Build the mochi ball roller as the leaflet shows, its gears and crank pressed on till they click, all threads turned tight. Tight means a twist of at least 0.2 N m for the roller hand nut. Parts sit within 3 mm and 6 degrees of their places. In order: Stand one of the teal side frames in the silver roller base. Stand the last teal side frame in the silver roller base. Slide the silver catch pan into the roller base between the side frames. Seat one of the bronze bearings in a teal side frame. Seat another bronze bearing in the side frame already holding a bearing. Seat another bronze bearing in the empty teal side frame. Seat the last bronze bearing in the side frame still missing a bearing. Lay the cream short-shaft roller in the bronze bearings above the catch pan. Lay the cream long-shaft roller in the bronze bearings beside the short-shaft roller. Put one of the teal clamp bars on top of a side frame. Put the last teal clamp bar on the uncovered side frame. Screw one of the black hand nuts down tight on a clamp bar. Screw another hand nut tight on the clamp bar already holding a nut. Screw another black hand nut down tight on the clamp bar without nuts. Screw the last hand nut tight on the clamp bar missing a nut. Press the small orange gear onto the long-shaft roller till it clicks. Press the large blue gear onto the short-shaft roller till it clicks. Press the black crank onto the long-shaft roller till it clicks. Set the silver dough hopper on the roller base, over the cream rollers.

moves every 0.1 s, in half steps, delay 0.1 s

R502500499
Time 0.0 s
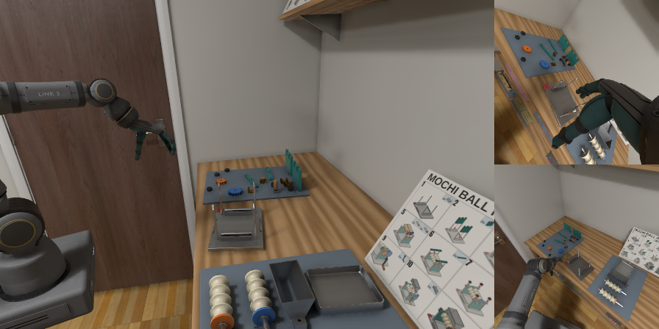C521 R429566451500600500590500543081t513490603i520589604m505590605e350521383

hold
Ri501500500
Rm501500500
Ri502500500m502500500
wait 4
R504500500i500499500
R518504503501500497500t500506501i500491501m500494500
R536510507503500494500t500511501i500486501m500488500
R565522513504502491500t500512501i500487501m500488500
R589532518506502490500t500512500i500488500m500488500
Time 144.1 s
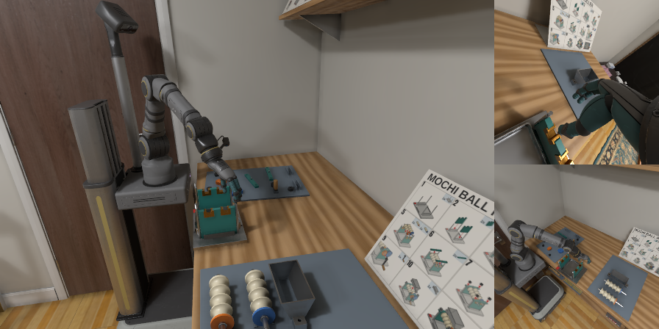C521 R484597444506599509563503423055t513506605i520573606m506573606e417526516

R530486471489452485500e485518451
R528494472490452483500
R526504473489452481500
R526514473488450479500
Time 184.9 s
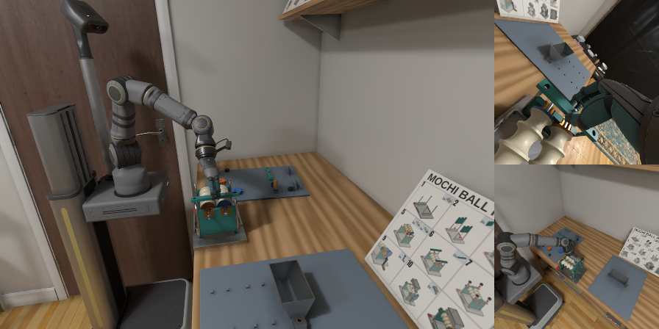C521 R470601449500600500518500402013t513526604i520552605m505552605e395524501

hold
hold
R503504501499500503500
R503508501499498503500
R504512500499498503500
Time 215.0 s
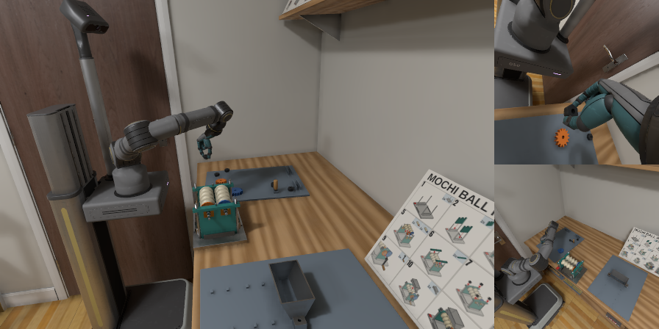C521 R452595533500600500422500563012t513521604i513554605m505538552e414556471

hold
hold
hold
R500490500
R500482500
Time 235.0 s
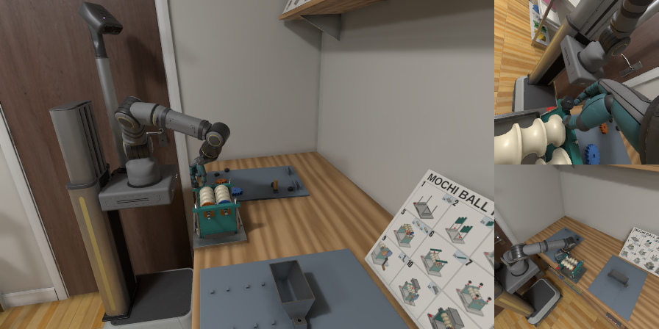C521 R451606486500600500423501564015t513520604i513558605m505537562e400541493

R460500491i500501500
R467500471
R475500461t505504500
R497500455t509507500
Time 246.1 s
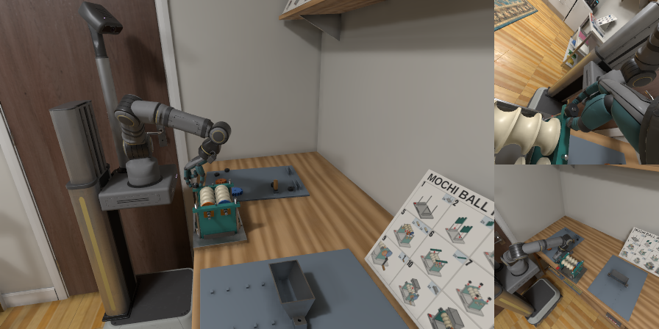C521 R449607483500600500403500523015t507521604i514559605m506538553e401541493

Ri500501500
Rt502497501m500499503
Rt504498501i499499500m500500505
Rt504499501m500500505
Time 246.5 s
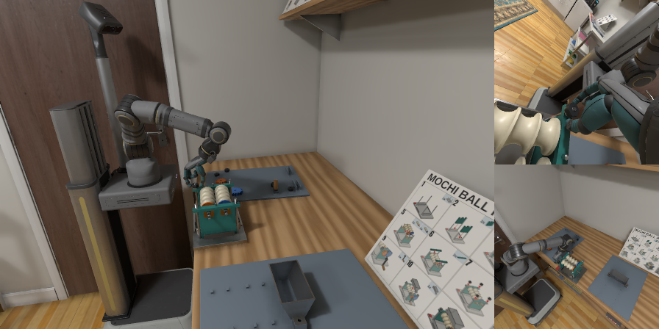C521 R449607483500600500403500523018t509518604i514560605m506537556e401541493

Rm500500505
Rt502501500i499500500m500499504
Rm500499504
hold
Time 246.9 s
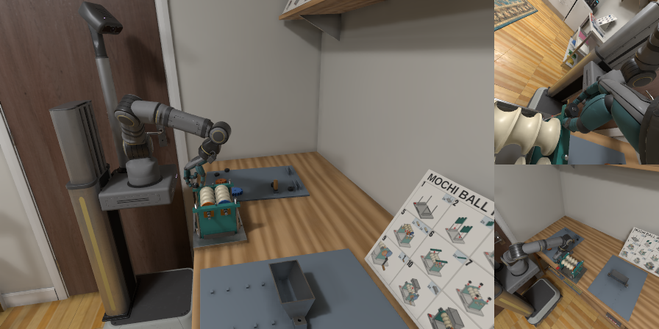C521 R449607483500600500403500523017t512518604i513559605m506536561e401541493

R500490500t501497500i500504500
R501476502
R501466513500490500500
R504466535497470499500e493480520
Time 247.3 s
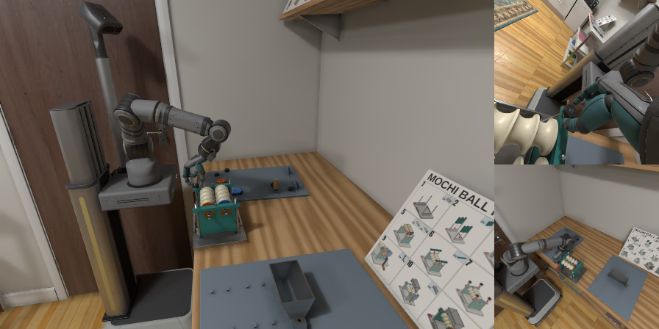C521 R449604484500600500402500521021t513516604i513563605m506536562e400539494

R506476559496452498500e493474527
R508486581496442498500e496472533
R509494596496440498500e500472537
R509502608495440496500e505476536
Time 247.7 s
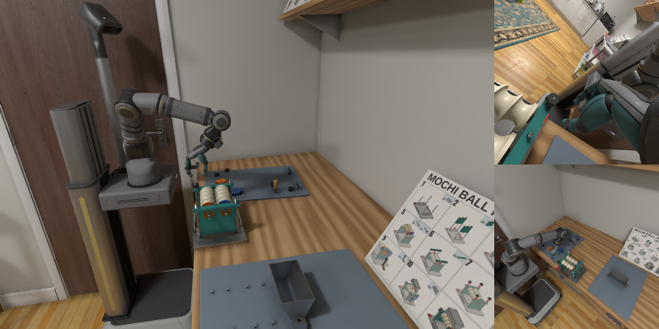C521 R450601497502600498401502488022t513516604i513563605m506536562e400534500

R510508614495442496500
R510514617498442497500
R511520616499444498500
R510524617499444498500
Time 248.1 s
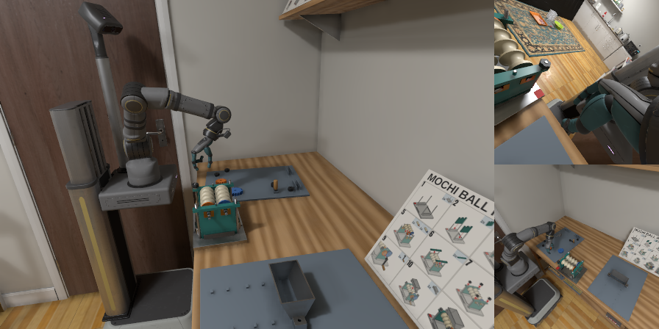C521 R452603518505600497412503453022t513516604i513563605m506536562e403531506

R510526614501446497500
R508528611502448499500
R508532606503450501500
R508534602502450503500e565524532
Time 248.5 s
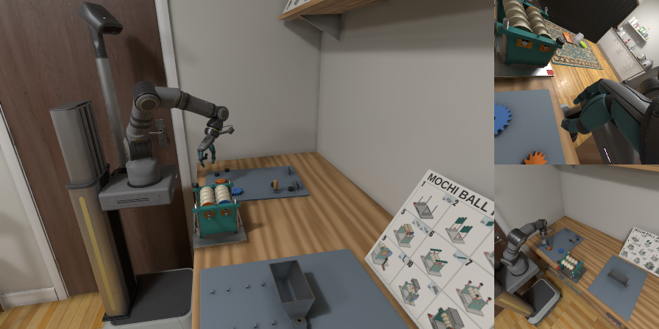C521 R454608538506600498432503426022t513516604i513563605m506536562e412533512

R509536599502450503500e567528535
R509538596500448504500e568532542
R508542594500448504500
R507544593500446504500
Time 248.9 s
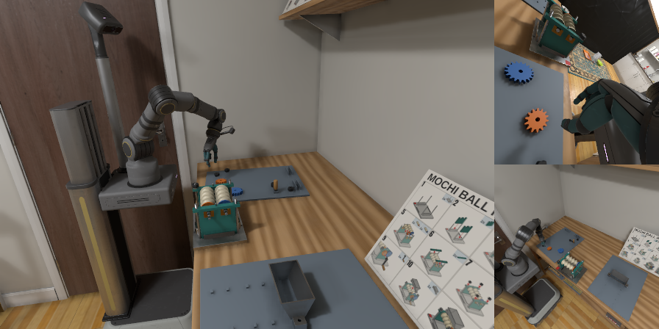C521 R456615556504600500460501409022t513516604i513563605m506536562e425538520

R506548587500446504500
R503552577500444504500
R502550559499450503500
R501542538499460503500
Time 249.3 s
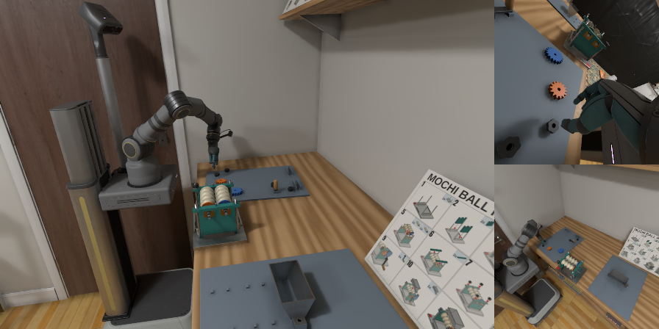C521 R456624571500600500492500400022t513516604i513563605m506536562e434545530

R501528518500474500500
R501514506
hold
hold
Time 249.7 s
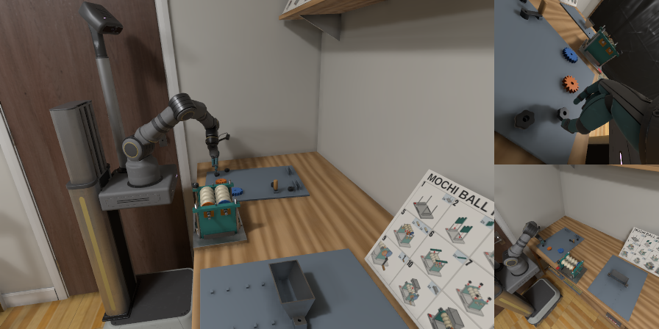C521 R457628573500600500504500400022t513516604i513563605m506536562e435546532

hold
hold
hold
R501498497
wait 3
R501512497
R501524497
R501532497
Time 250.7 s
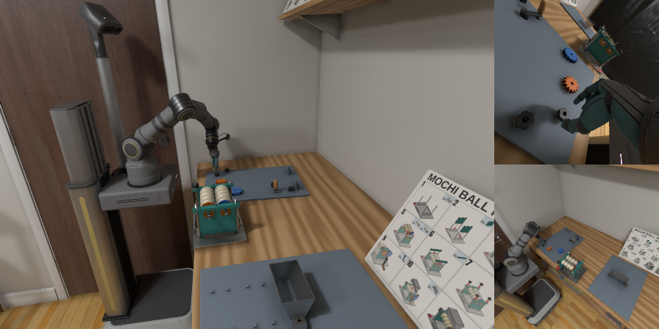C521 R457629573500600500504500400022t513516604i513563605m506536562e436547532

R499530498e514520501
R499524498
R500516500
R502508499
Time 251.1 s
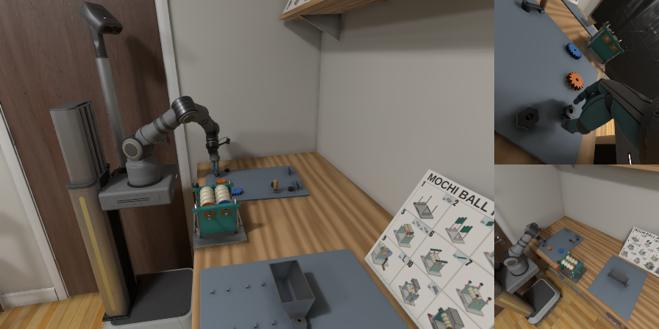C521 R457634573500600500504500400022t513516604i513563605m506536562e438550532

hold
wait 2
Rt500502500i500498500
Rt500504500i500496500
Rt500504500
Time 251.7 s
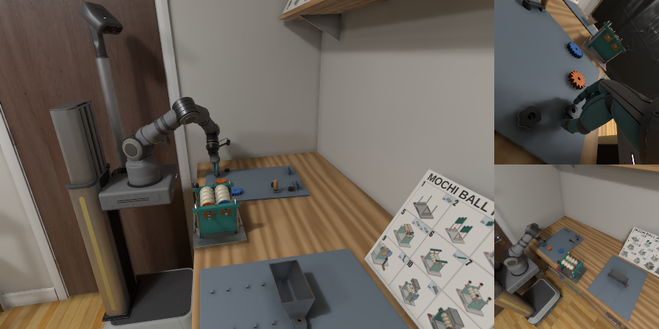C521 R457635573500600500504500400020t513516604i513562605m506536562e438550532

Rt500504500i500496500
Rt500503500i500496500
Rt500503500
Rt500503500i500496500
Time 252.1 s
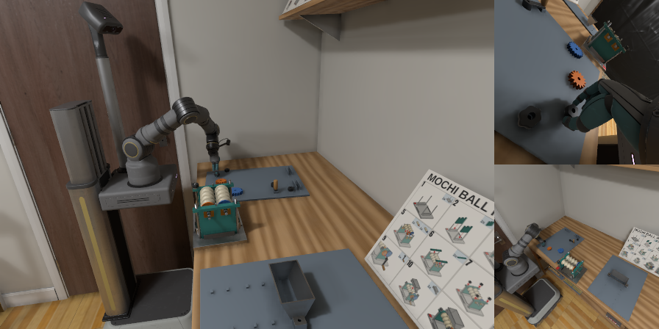C521 R457635573500600500504500400014t513521604i513558605m506536562e438550532

Rt499500500i499500500
Rt500504499i501495499m500500499
Rt500509498i501491498m500500497
Rt501511497i502489497
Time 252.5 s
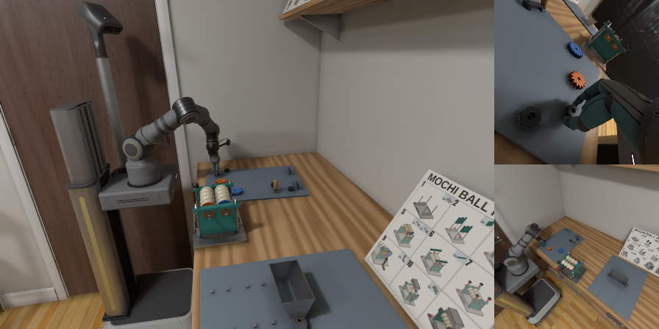C521 R457635573500600500504500400012t513522604i513557605m506536562e438550532

Rt501512497i501489497m500500497
Ri501489497m500500497
hold
Rm500500497
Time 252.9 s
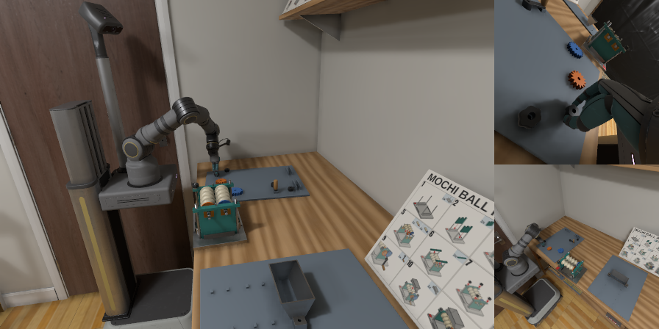C521 R457635573500600500504500400011t513523604i513556605m506536558e438550532

hold
R499496498
R501480497m500500498
R505460488
R518442464497494502500
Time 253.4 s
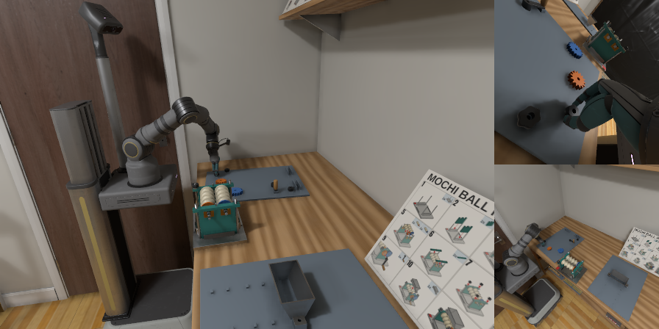C521 R457633572500600500504500400011t513523604i513556605m506537555e437548531

R536436435492486502500m500501498
R553434412484482505500
R563436397479480503500e461468456
R569438391473480502500t501513497i502488497e462474462
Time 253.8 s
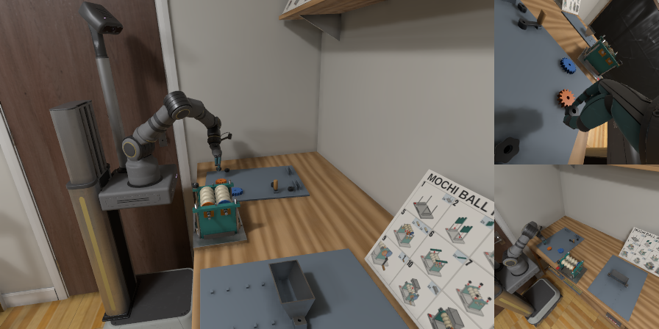C521 R464622560499600494512494401011t513523604i513556605m506537553e429541524

R570440388473480502500
R567442388475480501500
R566442386478480499500t501512497
R561442386482478497500
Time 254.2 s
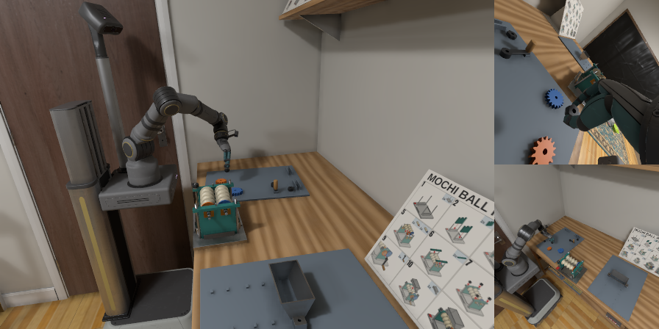C521 R476611540499598479525480405011t513523604i513556605m506537553e422536518

R558444388486476496500e447474468
R549450393492474498500e441478465
R542456397497474499500e437480467
R532462403502472499500e433482467
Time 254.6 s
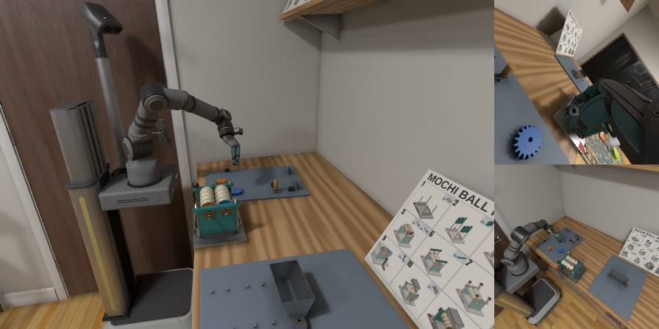C521 R485601519503596472538473412011t513523604i513556605m506537553e411532512

R522466411507470500500
R514474416513470502500
R505482421517468506500
R494490425518466508500
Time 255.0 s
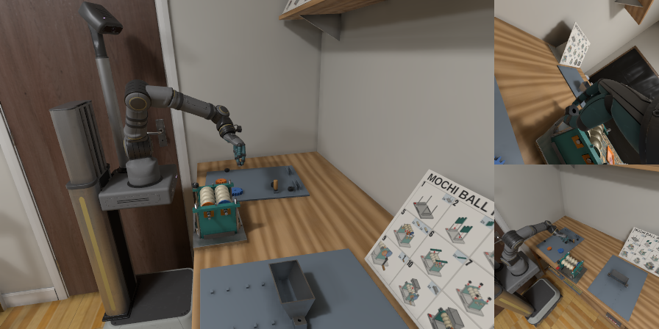C521 R489596503507597478554478419011t513523604i513556605m506537553e399530505

R482498429522464510500
R469510437522462510500
R458522448521462513500
R458526464517466509500
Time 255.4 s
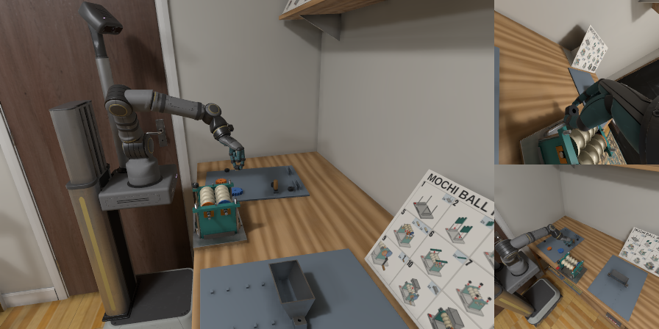C521 R485596491504600493572493431011t513523604i513556605m506537553e386535495

R467524480511474507500
R482516492
hold
hold
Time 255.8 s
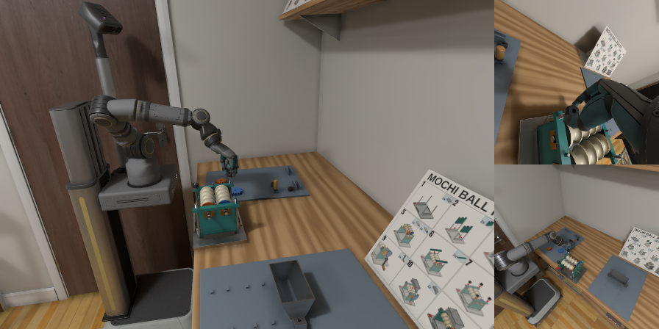C521 R479600488500600500582500442011t513523604i513556605m506537553e380540491

R501500502
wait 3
R501500502
R501502502
hold
hold
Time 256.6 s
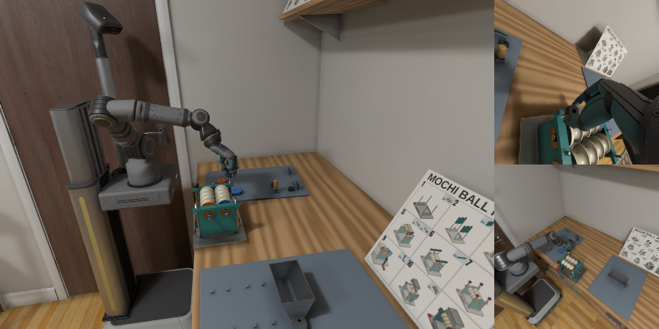C521 R479600488500600500582500442011t513523604i513556605m506537553e380540491

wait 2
R503504501
R504508502
R504512502500498500500
R503512501
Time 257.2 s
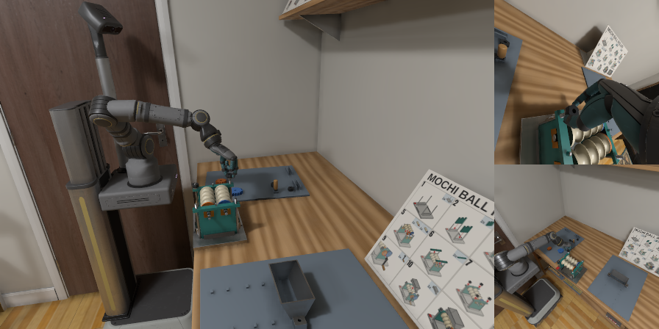C521 R480601489500600500582500442011t513523604i513556605m506537553e380540491

R502514499
R502512499
R502516499
R503514501e503508494
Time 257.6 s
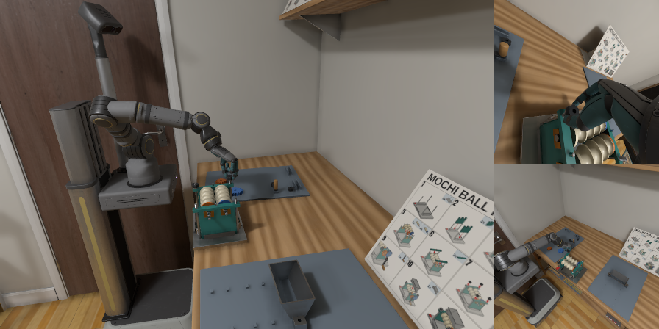C521 R480604489500600500582500443011t513523604i513555605m506537553e381540490

R502512499
R502508499
R502506499
R503506501
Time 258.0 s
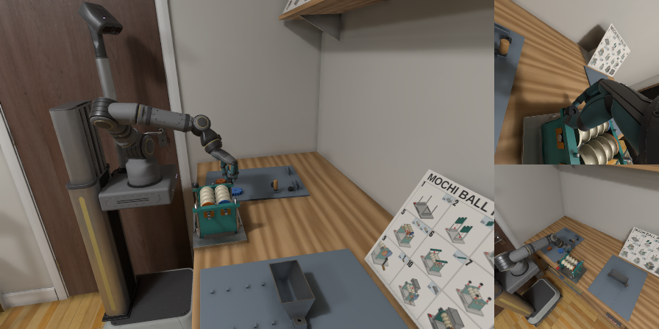C521 R480606489500600500582500443011t513522604i513555605m506537553e381541489

hold
R502504499
hold
hold
R502504499501528502500
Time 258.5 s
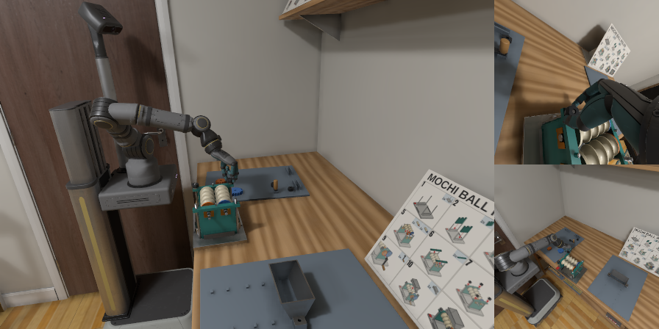C521 R480606489500600500582500443011t513522604i513555605m506537553e381541489

R503504498501556502500
R503504498500586500500
R503504498500602500500
R503504498500614500500e596488539
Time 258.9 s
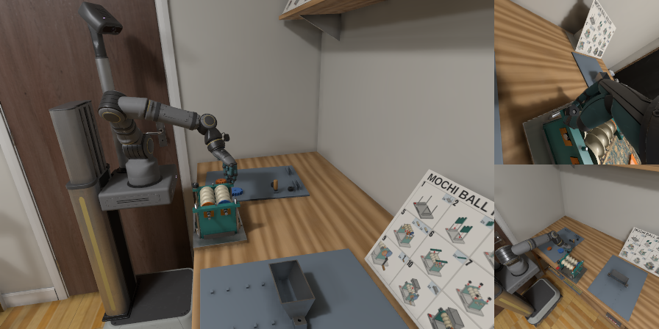C521 R480606489500600501549501413011t512522604i513555605m506537553e391535496

R501502497498618501500
R501502497498614501500
R499504498498602501500
R500504500498578501500
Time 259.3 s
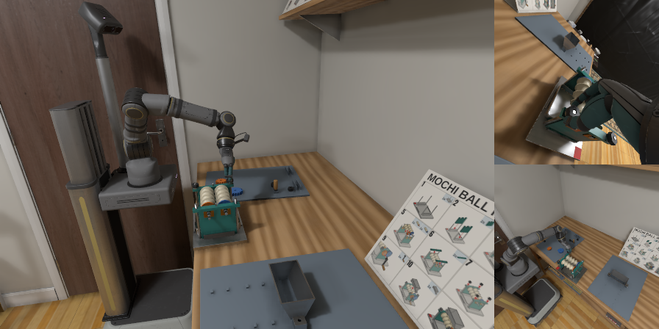C521 R480606488500600500482501402011t512522604i513554605m506537553e408537500

R500504500498554501500e544528500
R500504500501530502500
hold
hold
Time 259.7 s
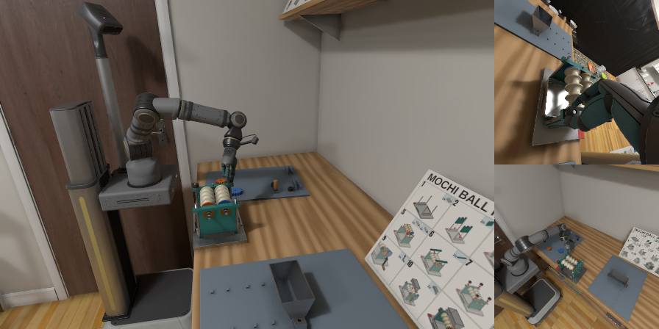C521 R480606488500600500458500409011t511522604i513555605m506537553e413541500

R500504500500502500500
Rt504513497
hold
R502500499
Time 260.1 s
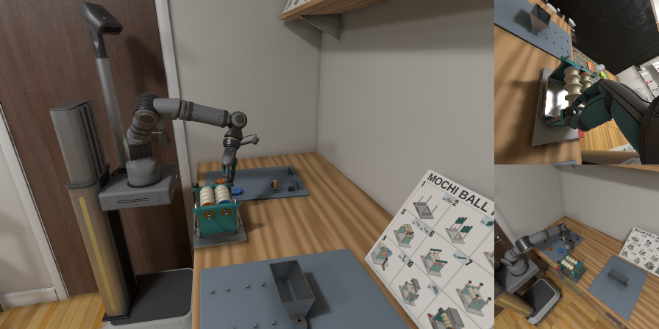C521 R480606488500600500458500409011t512522604i513555605m506537553e413541500

hold
hold
hold
R502500499
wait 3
Ri501490497
Rt502506499i501495499
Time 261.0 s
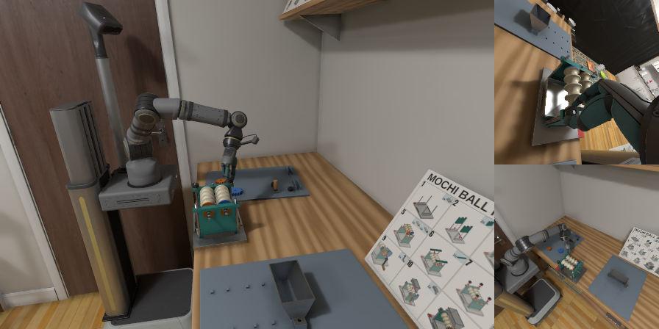C521 R480606488500600500458500409011t512522604i513555605m506537553e413541500

Rt500499500i501500500
Ri500501500
Rt500499500i500502500
Rt500498500i500502500
hold
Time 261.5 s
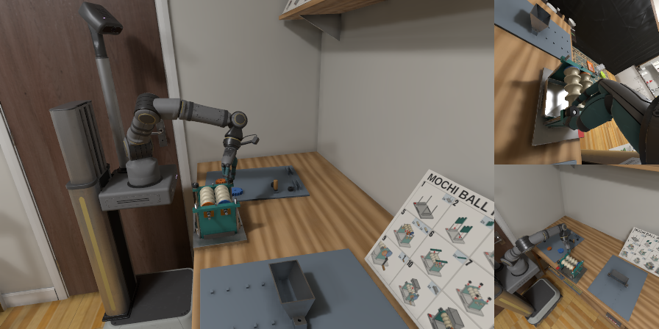C521 R480606488500600500458500409016t512519605i513558605m506537553e413541500

hold
Rm500499504
R502498511t501500500i500501500m500499506
R506498527m500499507
R497496532m499500505
R481498527
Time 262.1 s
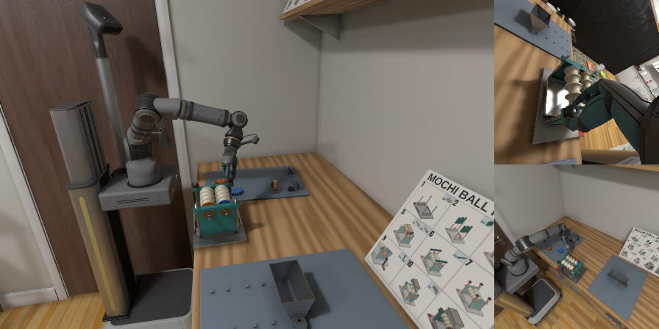C521 R480606490500600500457500410018t513519605i513563606m506536559e414541501

R469498506
R466500478i500491499m500500501
R486500460i500493499
R511500459i500499500
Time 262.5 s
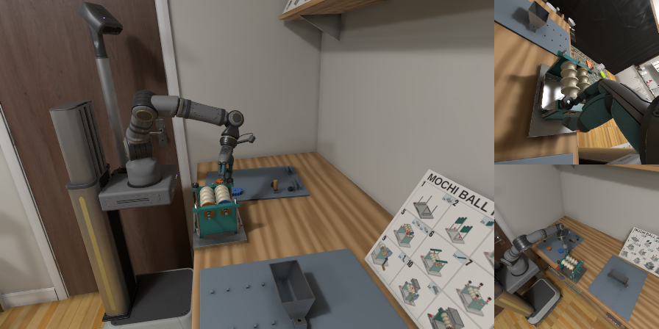C521 R475606490500600500458500409016t513519605i513559605m505536561e409538501

R531500470m500500501
R543500478t502503500
R545500497t507506500
R538502522t507510499
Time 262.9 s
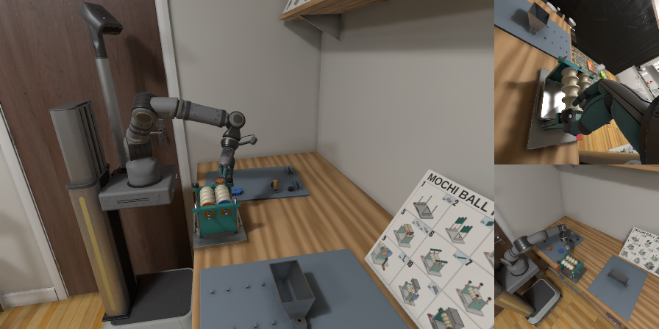C521 R480605485500600500458500409022t509512605i513559605m505536562e414542500

R517500541t504507499
R491500540t500501500
R469500530
R457500522i499498500e468480497
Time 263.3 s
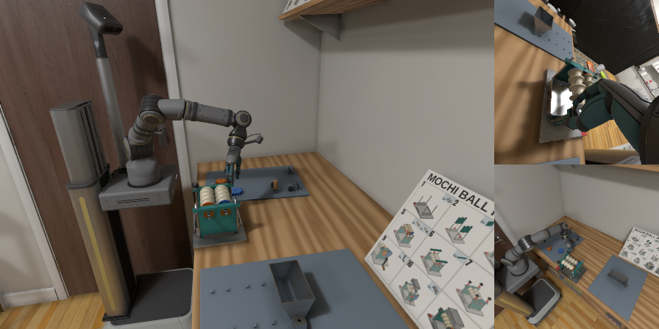C521 R483606490500600500458500409016t514521604i514562606m505536562e415541502

R455500505i499494499
R462498478i499490499
R484500461i500493499
R509500460i499499500
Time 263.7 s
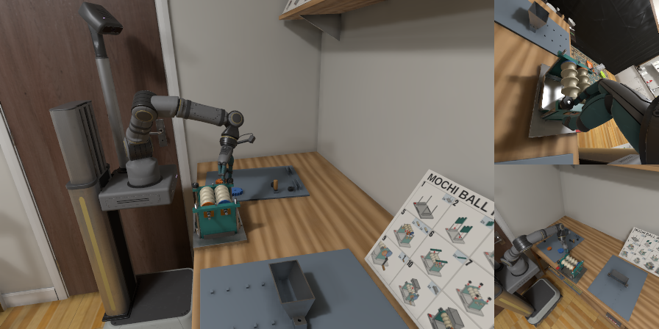C521 R475606490500600500458500409015t513520605i513559605m505536562e409538501

R532500472i500501500
R543500478
R545502495
R538502522t508509499
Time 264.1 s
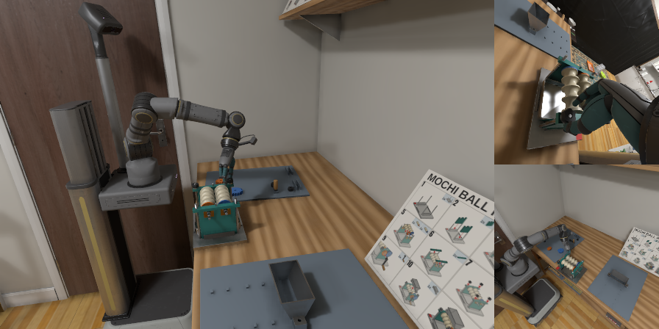C521 R480606485500600500458500409022t509513605i513559605m505536562e414542500

R517500541t504507499
R492500542t501502500
R469500530t499499500
R457500522
